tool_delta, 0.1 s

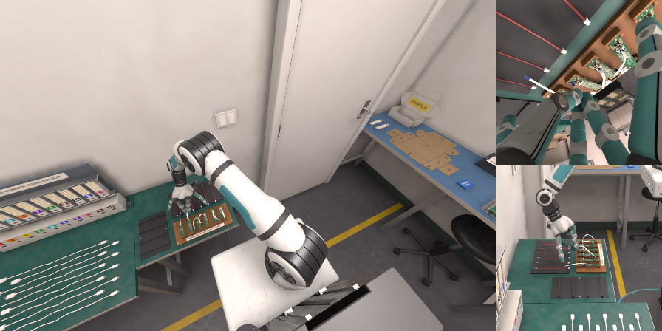R -318 855 395, 8 86 -50, 15 -51 -85, 0, tips 0 -6 148, 97 -32 141, 6 5 151, -6 5 151, -98 -32 141. Base. Camera 1731, 0 78 63, 100 0 0

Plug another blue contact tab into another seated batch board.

R504509509495499502500t500508495i500500500m492493495r507493495l500500500 B500500500
